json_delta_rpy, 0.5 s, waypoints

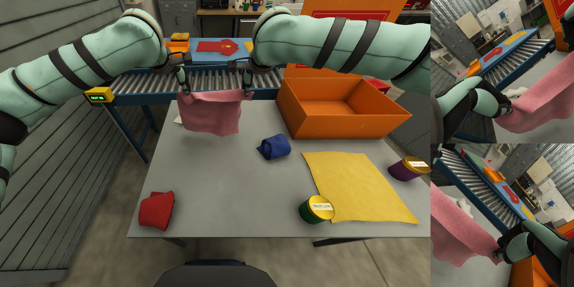R 645 -99 220, 5 0 -100, 100 0 5, 0, tips 11 30 104, 18 42 105, 4 44 107. L 645 92 225, 5 -22 -97, -100 0 -6, 0, tips 13 -31 105, 18 -41 105, 4 -42 106. Base. Head 0 36. Camera 213 0 474, 64 0 -77, 0 -100 0

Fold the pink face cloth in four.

{"right": {"position": {"x": -33.6, "y": -1.1, "z": -43.0}, "rotation": {"roll": -0.4, "pitch": -0.1, "yaw": 0.1}, "thumb": {"thumb_x": 8.2, "thumb_y": 39.8, "thumb_z": -25.2}, "index": {"index_x": -2.0, "index_y": -23.9, "index_z": -15.6}, "middle": {"middle_x": 0.5, "middle_y": -18.0, "middle_z": -10.9}}, "left": {"position": {"x": -33.8, "y": 0.9, "z": -42.2}, "rotation": {"roll": -1.7, "pitch": 0.4, "yaw": 0.0}, "thumb": {"thumb_x": 6.5, "thumb_y": -41.9, "thumb_z": -26.5}, "index": {"index_x": -4.0, "index_y": 27.5, "index_z": -17.0}, "middle": {"middle_x": 0.1, "middle_y": 13.9, "middle_z": -8.5}}, "base": {"forward": 0.1, "left": -0.3, "turn_left": 0.0}}
